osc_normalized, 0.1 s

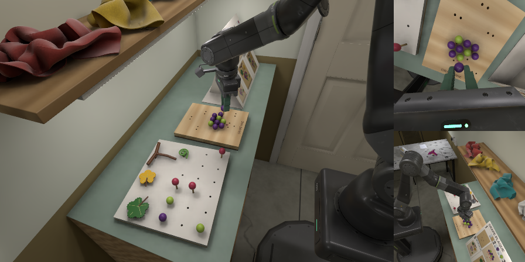R 516 -207 114, 0 1 -100, 52 -85 -1, 19. Base. Camera 356 394 583, 31 -66 -69, -93 -37 -6

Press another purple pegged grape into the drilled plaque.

[0.001, -0.051, -0.039, 0.000, 0.000, 0.000, 1.00, 0.000, 0.000, 0.000]
